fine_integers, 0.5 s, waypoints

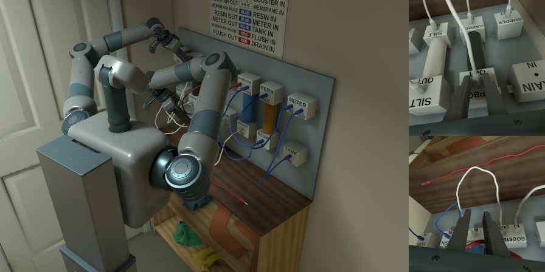R 522 121 280, 42 -40 -81, 69 72 0, 24. L 795 345 439, 62 -18 -77, 28 96 0, 25. Base. Camera -527 -753 1042, 68 52 -52, 59 -80 -2
52160,12065,27958,9443,23655,-3050,2421,79548,34508,43897,3501,24233,-1288,2459,0,0,0

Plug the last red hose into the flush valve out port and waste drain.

51995,11925,27863,9548,23622,-3093,2423,78520,34903,45382,3303,24262,-1235,2459,-8,1,1
